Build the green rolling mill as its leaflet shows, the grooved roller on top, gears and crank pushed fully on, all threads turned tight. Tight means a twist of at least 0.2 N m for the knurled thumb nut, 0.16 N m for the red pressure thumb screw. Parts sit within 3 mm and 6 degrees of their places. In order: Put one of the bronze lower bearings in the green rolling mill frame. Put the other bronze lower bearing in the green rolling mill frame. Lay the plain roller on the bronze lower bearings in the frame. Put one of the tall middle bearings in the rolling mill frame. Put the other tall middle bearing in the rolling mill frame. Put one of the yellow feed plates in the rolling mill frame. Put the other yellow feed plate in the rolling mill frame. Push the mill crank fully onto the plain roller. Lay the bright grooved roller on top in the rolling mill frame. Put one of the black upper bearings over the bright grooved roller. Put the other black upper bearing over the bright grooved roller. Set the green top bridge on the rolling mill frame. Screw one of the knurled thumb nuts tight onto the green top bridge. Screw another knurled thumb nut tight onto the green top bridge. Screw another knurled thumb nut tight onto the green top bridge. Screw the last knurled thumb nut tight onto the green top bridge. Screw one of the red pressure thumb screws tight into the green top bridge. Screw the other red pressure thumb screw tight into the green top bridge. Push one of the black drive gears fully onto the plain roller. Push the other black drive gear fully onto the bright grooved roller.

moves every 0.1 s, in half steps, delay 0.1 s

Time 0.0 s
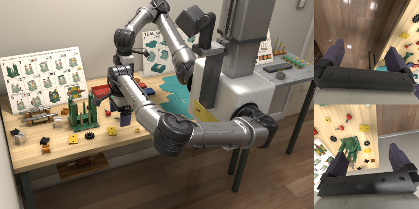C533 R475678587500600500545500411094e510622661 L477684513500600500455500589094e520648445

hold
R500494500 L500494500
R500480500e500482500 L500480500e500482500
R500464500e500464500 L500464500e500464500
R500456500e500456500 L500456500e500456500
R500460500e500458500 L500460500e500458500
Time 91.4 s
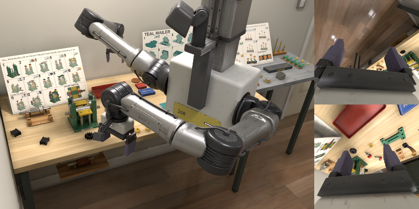C533 R461702678501600500600499496071e437624607 L476672460500600500422500563094e544637416

B511495435
B510497442
B509498451
B507498461
B505499471
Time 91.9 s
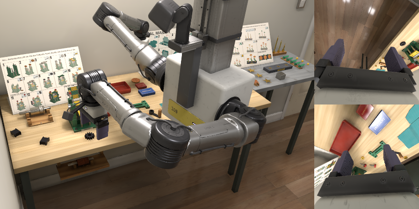C533 R492703695500600500596499473071e452623631 L457672479500600500439500579094e512637420

B503500482
hold
hold
hold
hold
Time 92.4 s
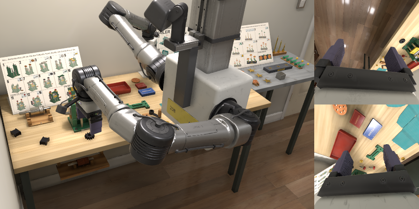C533 R500702698501600500595499468071e457623636 L453672484500600500444500583094e505637423

hold
R500502497
R506510481498502501500
R512520462497506502500
R520532439494508502500
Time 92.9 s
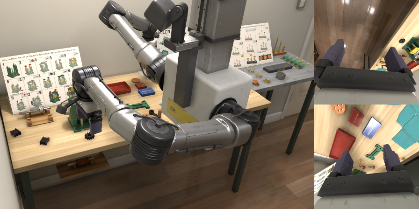C533 R501704695500600499594500467071e457623636 L453672484500600500444500583094e505637423

R526542420492510503467
R531550406491512504500
R533552402491514504500
R533552402491514504500
R533552402489512505500
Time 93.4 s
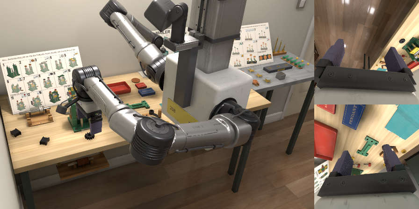C533 R509716671496600492590500456070e458621636 L453672484500600500444500583094e505637423

R531550403489512505500e509528523
R531552403489514505500
R531552400491514504500
R531550403492512506500
R529548407492512506500
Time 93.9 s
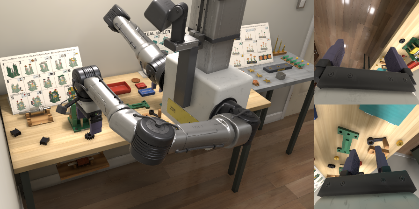C533 R518730645490598484584500445038e462629643 L453672484500600500444500583094e505637423

R528546416492512506500e507594530
R522534435494510505500e505582521
R515522457497506502500e505552514
R505512479498502501500e505524506
Re501508502
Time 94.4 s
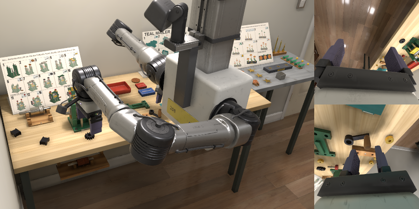C533 R524740627484597480579500439038e464649649 L453672484500600500444500583094e505637423

R500500500
hold
R500502500
R498518497
R492534493
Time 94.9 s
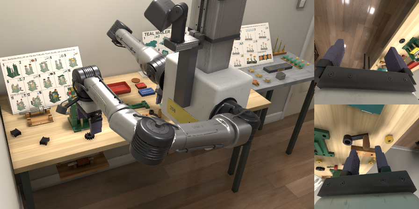C533 R524741627484597480579500439038e464650650 L453672484500600500444500583094e505637423

R491544491
R491546491
R494538492
R495528494
hold
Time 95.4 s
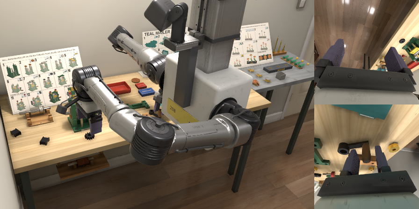C533 R522752624484597480579500439038e466658651 L453672484500600500444500583094e505636423

R500504500
R500500500
R500500500500500500471
hold
hold
hold
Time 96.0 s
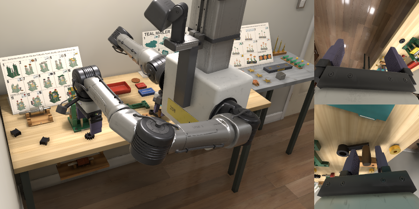C533 R522753624484597480579500439035e466659651 L453672484500600500444500583094e505636423

hold
hold
hold
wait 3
R497478500
R489456498
